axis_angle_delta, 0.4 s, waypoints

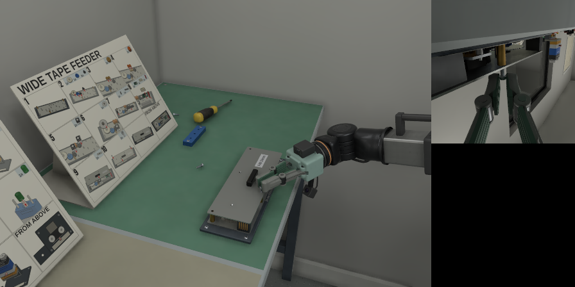R 726 -23 60, 63 76 -15, -77 64 2, 8. Base. Camera 578 673 561, 30 -81 -50, -94 -35 0

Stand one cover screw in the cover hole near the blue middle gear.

position: 0.0 0.0 -0.7; gripper: 0.0
